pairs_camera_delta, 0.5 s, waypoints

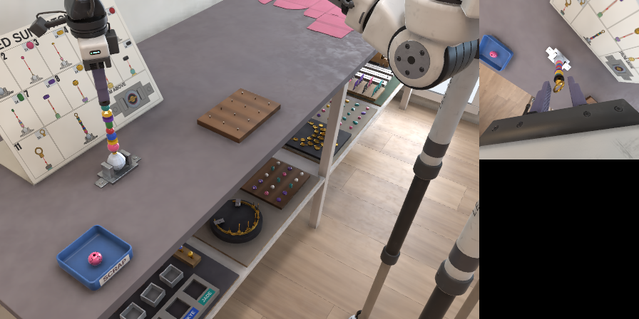R -271 -138 889, -2 76 65, -35 -61 71, 34. Camera 696, 3 -76 -65

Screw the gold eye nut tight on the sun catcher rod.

position x=+1 y=+0 z=+0 rotation rx=+1.3 ry=-48.5 rz=-41.6
